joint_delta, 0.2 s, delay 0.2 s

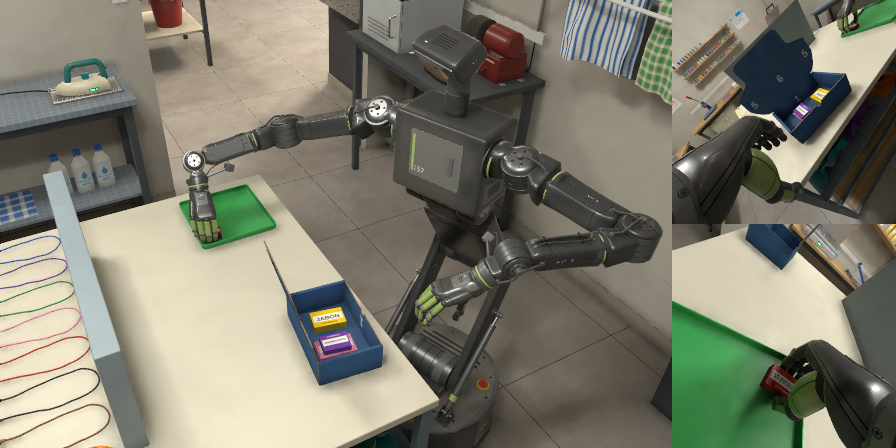R joints 51 62 -47 43 110 -79 -89, 473 -532 19, -1 0 -100, 52 85 -1, 32, tips 16 23 124, 21 70 125, 4 70 125, -12 68 122, -27 68 109. L joints 63 82 -65 122 93 -44 -9, 426 256 160, 12 -13 -99, -70 69 -17, 66, tips 15 -6 124, 21 -88 126, 4 -87 125, -13 -88 122, -27 -89 109. Torso joints 456. Base. Camera 1345 770 1180, -60 -54 -60, -67 74 0

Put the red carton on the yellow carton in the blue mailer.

R519550515604494477587484t500512498i500494499m500497499r500498499l500499500 L500501500501500501500501t500501500i500500500m500500500r500500500 B500500500
